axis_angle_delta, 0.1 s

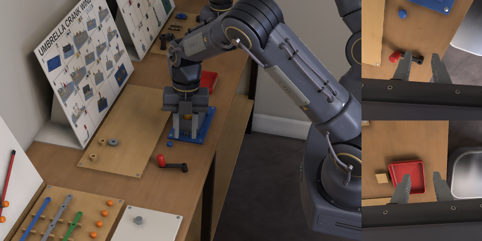R 493 -353 110, 0 0 -100, -100 -3 0, 38. L 478 50 78, -4 11 -99, -97 -26 1, 33. Base. Camera 147 1218 1010, 23 -77 -59, -96 -29 1

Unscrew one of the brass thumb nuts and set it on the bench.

left position: 0.4 -1.6 0.4; rotation: -0.05 -0.01 -1.00 24.7
base: 0.0 0.0 0.0
